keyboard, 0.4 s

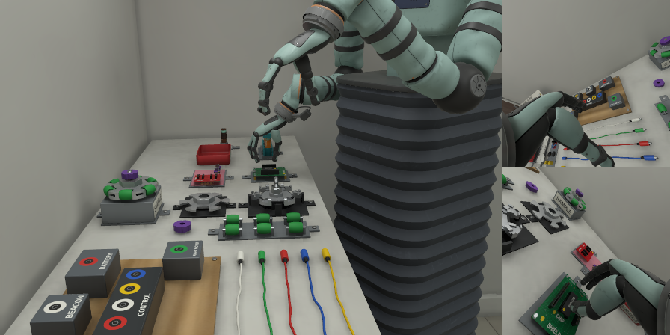R 30 353 1232, 0 100 0, -100 0 -2, 33, tips 13 18 105, 18 62 106, 3 64 106. L 58 128 755, 0 100 0, 86 0 51, 81, tips 13 10 103, 18 -89 104, 3 -90 105. Base. Camera 409, -1 29 96, 100 3 0

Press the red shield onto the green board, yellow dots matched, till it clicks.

R> a87 r17 s22 z25 thumb 0 -1 -1 index -1 1 -1
